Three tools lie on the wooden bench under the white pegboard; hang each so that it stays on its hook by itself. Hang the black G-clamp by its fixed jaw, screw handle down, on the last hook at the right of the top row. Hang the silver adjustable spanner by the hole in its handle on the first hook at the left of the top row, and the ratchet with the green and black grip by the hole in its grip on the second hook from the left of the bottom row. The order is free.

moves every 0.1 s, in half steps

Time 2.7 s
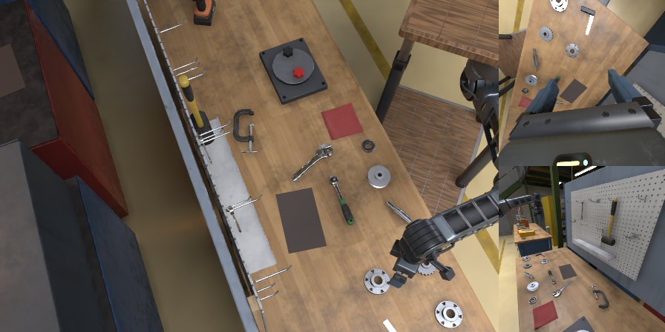C567 R580833318502600495452497412094e652801367

R500496502
hold
Re493518493
Re494530491
R499500508500502500460e496530490
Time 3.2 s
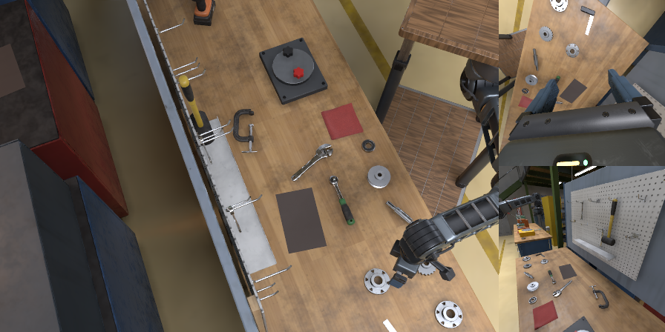C567 R580833318502600495452497412094e651804366

R495506519498506500460e505522493
R489520534498514500465e513528490
R481536558496524503500e517550483
R472548578497532505500e519566481
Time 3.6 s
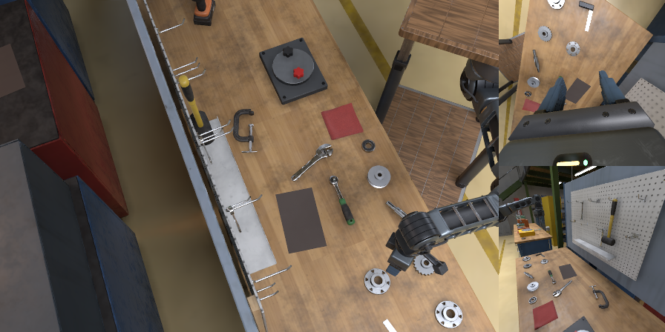C567 R578838325501600493444495418058e654811363

R468554588495536505500e514566484
R467554593494538503500e515540491
R467558597494540503500
R465556597494540503500e506518497
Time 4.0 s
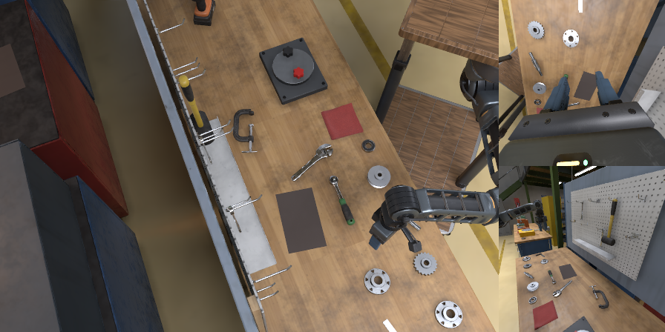C567 R571850343496599489424490436050e657821361

R465556597494540503500e498510498
R465554597494538501500e496496501
R465556595492538501500e486500500
R465554595492540501500
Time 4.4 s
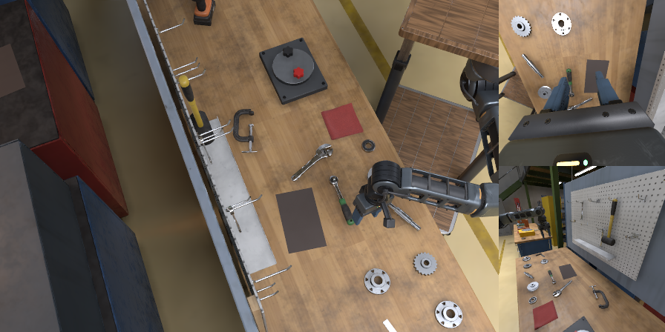C567 R563862363491599486409486461050e656822361

R467554595492540501500
R467556595492538501500
R467556597490538502500
R467554595490538502500
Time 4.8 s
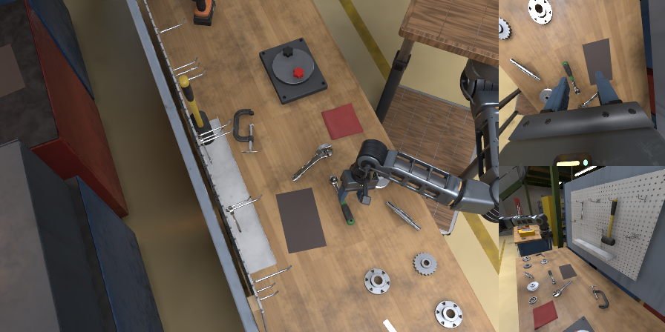C567 R556874382485597483402483489050e647826361

R467556595490538500500
R467558595490538500500
R467556593488538500500
R467558593488538500500
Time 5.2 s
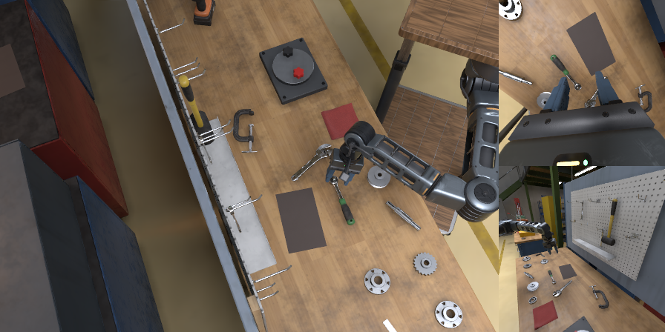C567 R548887402480596479403484518050e634831363

R467560593488538498500
R468560590488536498500
R470562590486536498500
R470566588486538498500
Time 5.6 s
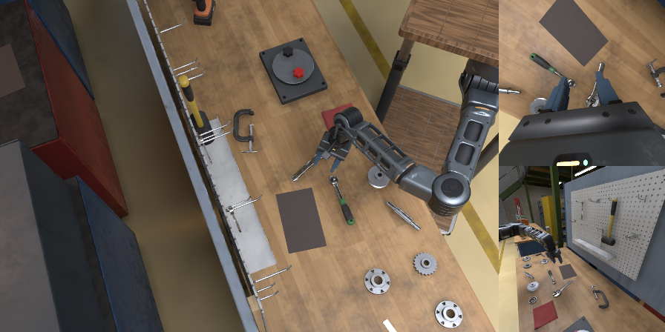C567 R541901421476594476411489545050e616836370

R471570584486538498500
R474576575486536498500
R476582565486532498500
R482584552488528498500
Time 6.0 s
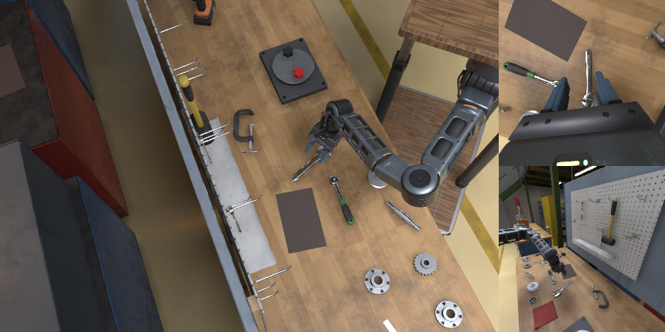C567 R535918436471592473426497567050e600844379

R489580534492520499500
R495566517496512501500
R501544506498504500500
R503524504
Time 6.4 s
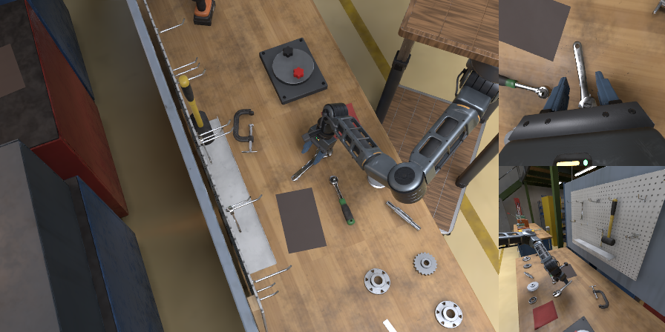C567 R533932441469591472433500575050e596852384

R502510502
R500502500
hold
hold
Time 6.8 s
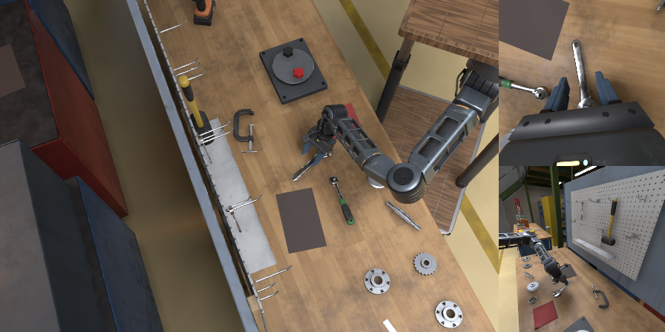C567 R533934441469591472433500574050e596853384

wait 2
R502496502
R504494501
hold
R502494502
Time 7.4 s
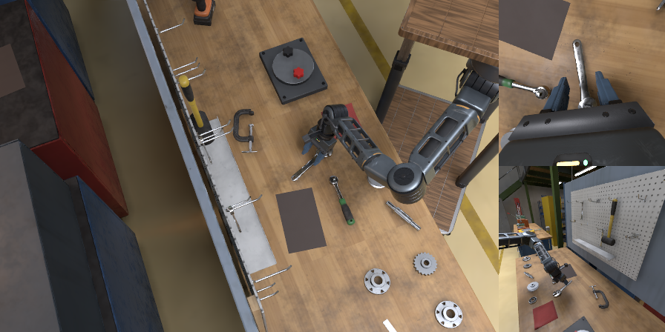C567 R533934441469591472433500574050e596853384

hold
hold
R502502502
R502510502
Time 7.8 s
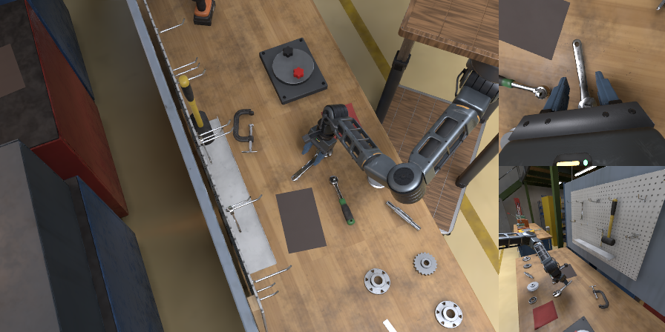C567 R533934441469591472433500574050e596853384

R502520502
R502528500
R504536499
R504538499e501520504
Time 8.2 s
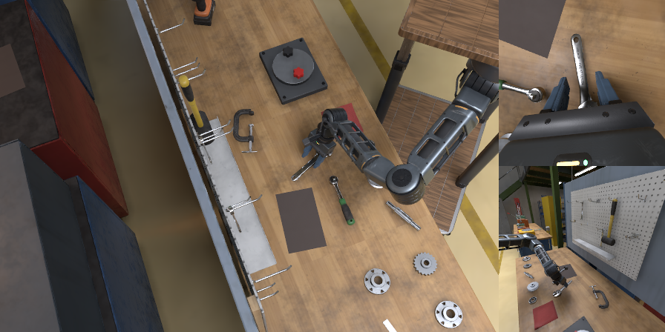C567 R534941441469591472433500574050e596857385

R502532502e499514504
R502526500
R502516502
R502508502
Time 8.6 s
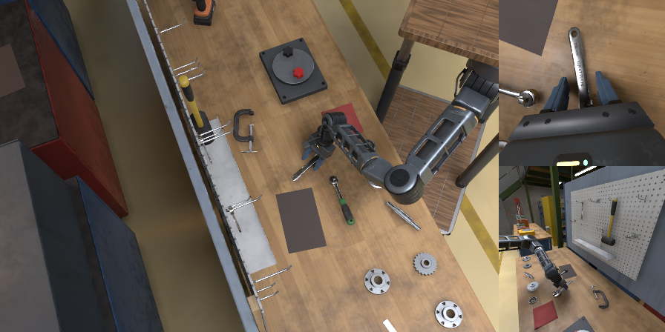C567 R534947441469591472433500574050e596860386

hold
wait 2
R500496502500500502460
R500496502500498502460
R500496502500498500460
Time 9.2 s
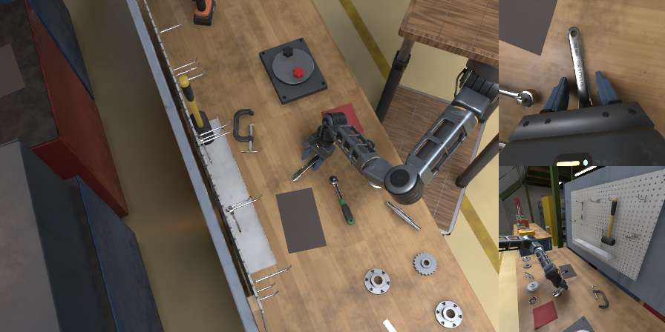C567 R534947441468591472433499574049e596861386

R500496502500498500460
R502498502500500500460
R502498502
hold
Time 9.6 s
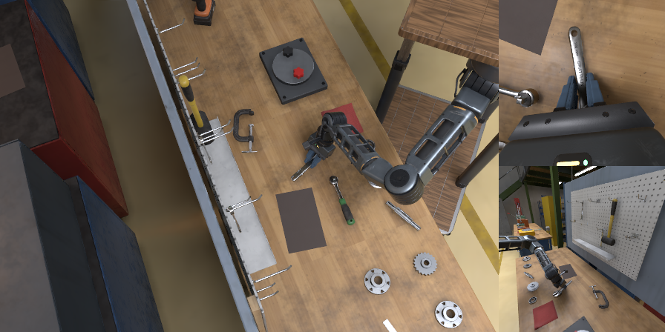C567 R534947441469591472433500574021e596861386

hold
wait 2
R500486502
R502474502
R502452500
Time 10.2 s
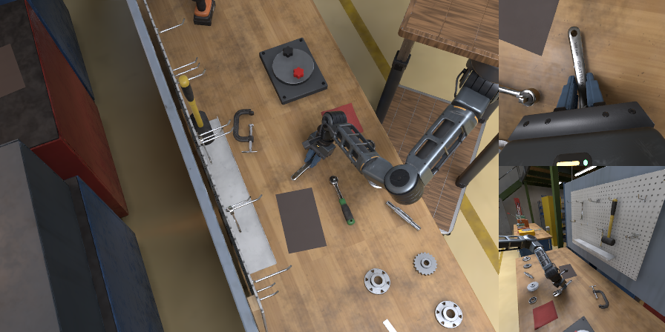C567 R534945441469591472433500574021e596860386

R501430496498500502500
R500410488497502505500
R501398480497506507500e516432475
R499390470495506509500e523420470
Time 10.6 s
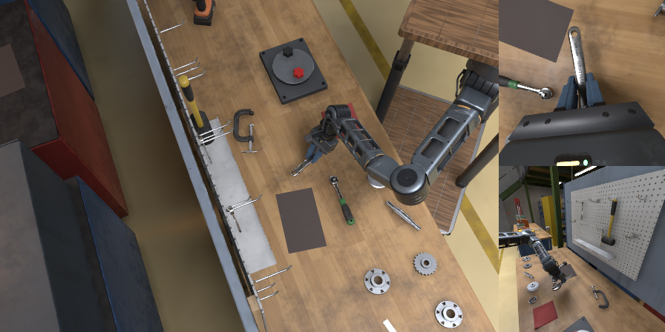C567 R533928438466589471434499575021e598849382

R498386464495506509500
R499388458493508509500
R498388454494508511500
R500390449494506511500
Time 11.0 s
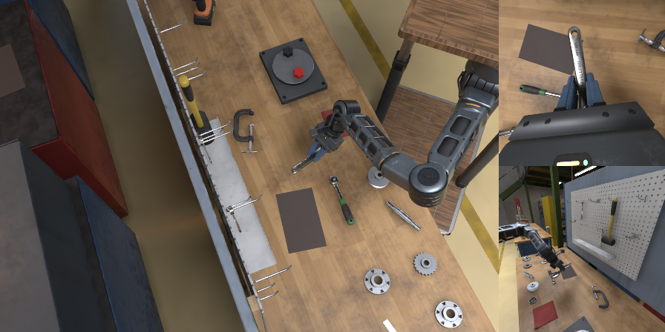C567 R533905429458585470438497579021e607833375

R497390448494506511500e558428472
R497392448494508511500e563428475
R497392446496508511500e567432479
R499394443495506509500
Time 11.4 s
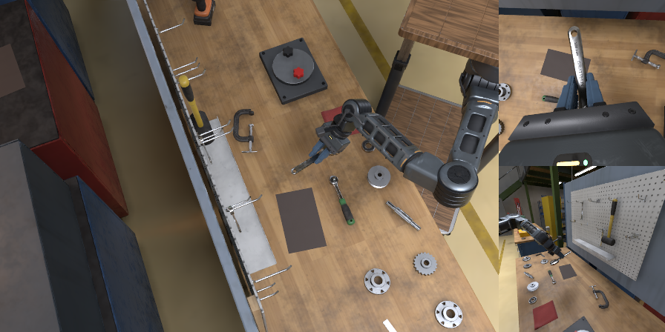C567 R532883417450581469443496582021e620818370

R499392443494506511500
R497394444494506511500
R497394442494506511500
R497394442494506511500
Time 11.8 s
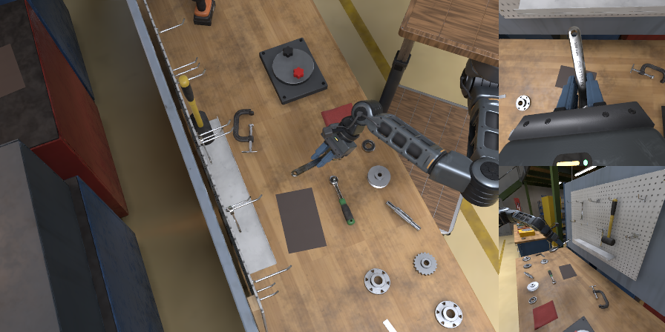C567 R532861405443575468447495584021e635808367

R497394442494506511500e560480492
R496394440492506511500e549502490
R496396440492506511500e547502490
R498396439494506511500
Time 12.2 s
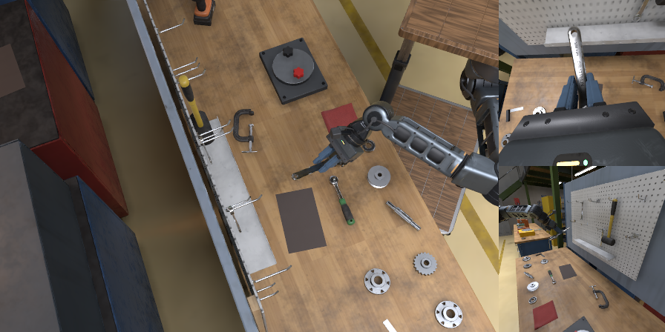C567 R531840392435569468451495587021e646806366

R496396440494506511500
R496396438493506509500
R494396436492506511500e515514493
R494398436492504511500e505518493
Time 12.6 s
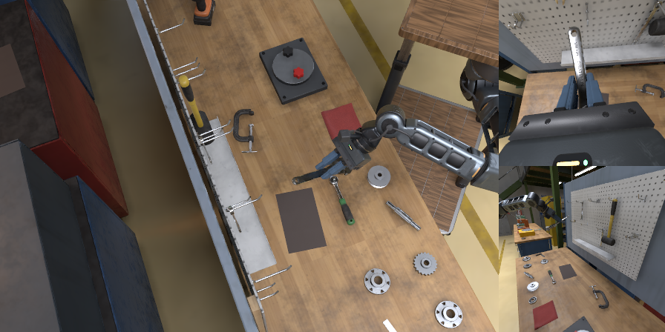C567 R530818378429563468456496590021e652804366

R493400434494504511500e497522492
R494396436492504511500e489518496
R493402432492506511500e488510498
R491404431492506511500
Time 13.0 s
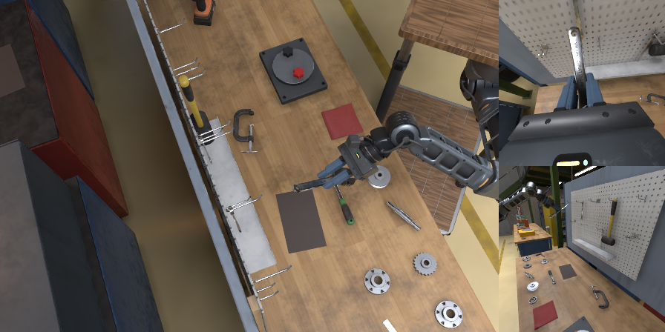C567 R529798363423555468460498591021e651807365

R488406429494504511500
R486412427492504511500
R484424430491504510500
R487444445493502507500
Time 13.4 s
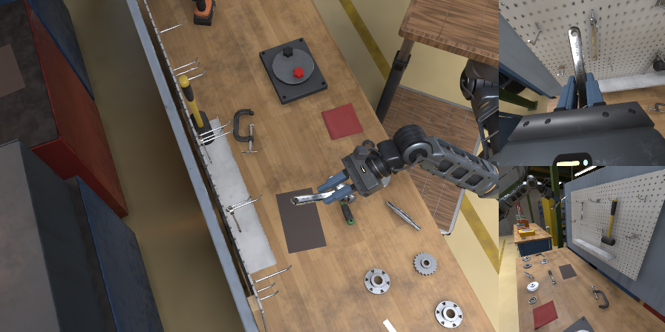C567 R526781347418548468463500593021e647803366

R490466465497502505500
R495480485
R497490496498500502500
hold
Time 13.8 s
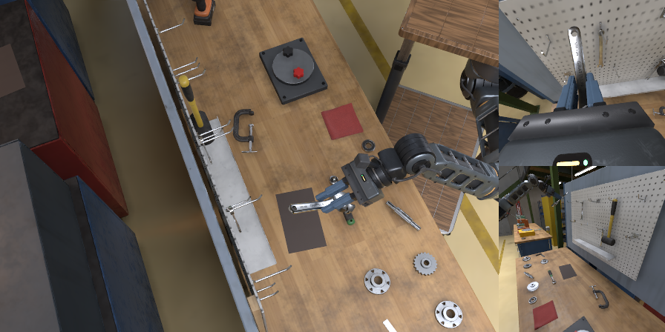C567 R524777342417546468464500593021e645802367

hold
hold
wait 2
R501496506
hold
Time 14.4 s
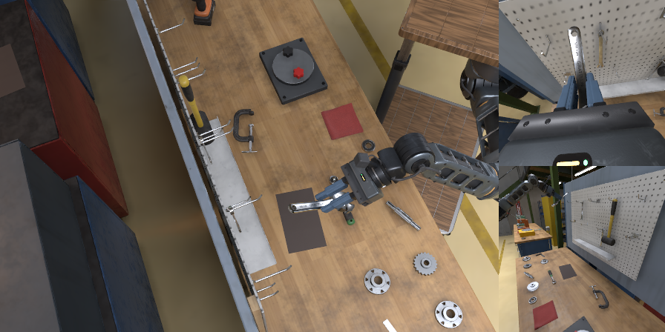C567 R524777342417545468464500593021e645802367

hold
hold
R501500492
R500506478
R499516458
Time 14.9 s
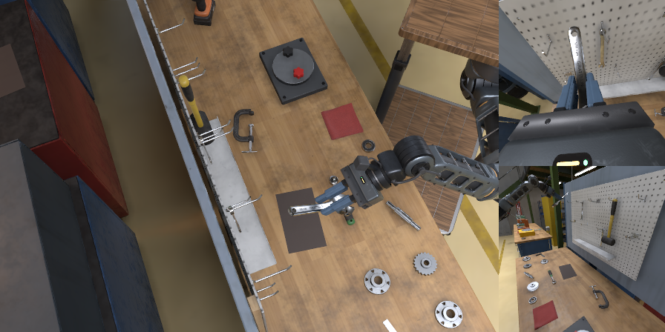C567 R524778340417546468464500593021e645803367

R497522444
R495526434502500500500
R496526436
R498518452
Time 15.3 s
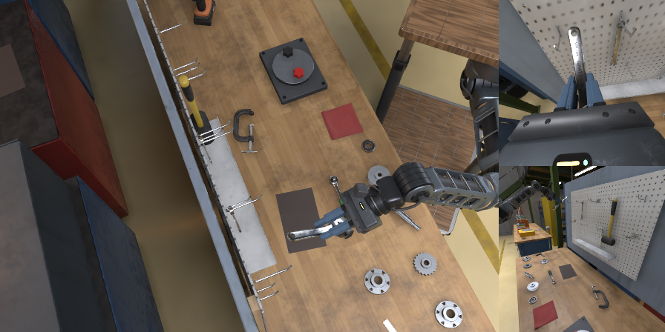C567 R523784327417546468464500593021e643808366

R499510470
R500500488
R502498498
hold
hold
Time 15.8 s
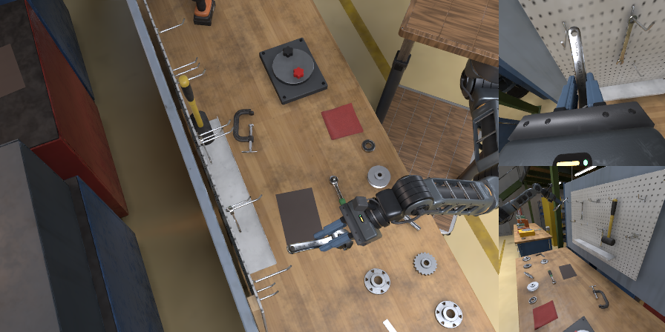C567 R523786322417546468464500593021e642809365

hold
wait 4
R501498492500502500500
R501500482
R501502469
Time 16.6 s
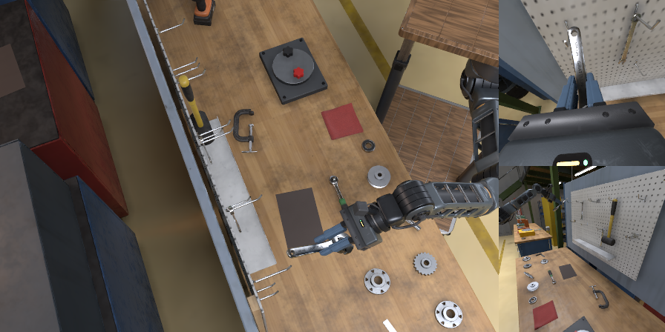C567 R523787319417546469465500594021e641809365

R501502467
R500508474
R495510485498500500500
R493512493
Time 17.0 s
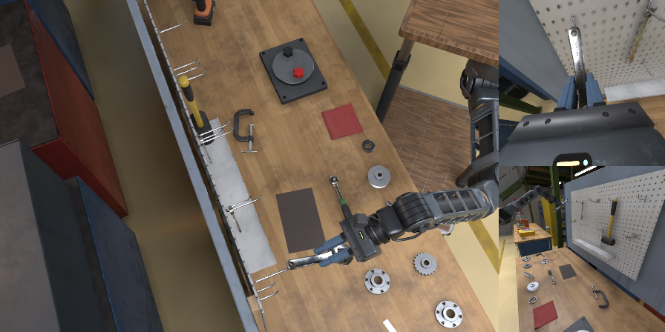C567 R522789314417546469465500594021e639810366

R491512497
R492514499
R492512499
R492512499499500504500
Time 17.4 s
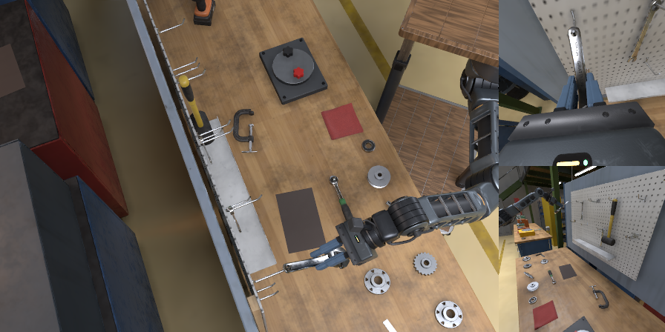C567 R521793313417546469465500594021e638813365

R490510502497500509500
R490510500498500511500
R492506499496500511500
R492506499496500511500
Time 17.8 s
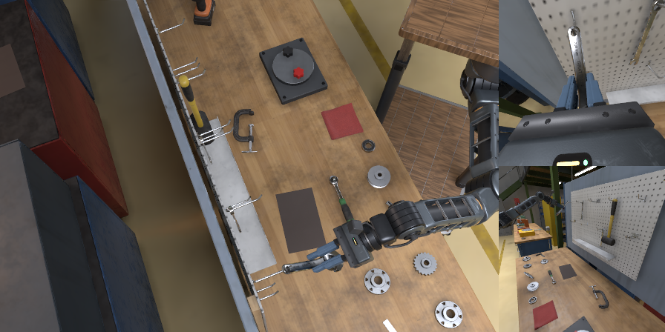C567 R519796312414539467465500594021e639818364

R490508500496500511500
R492508499496500511500
R492508501496500511500
R494508501495500509500
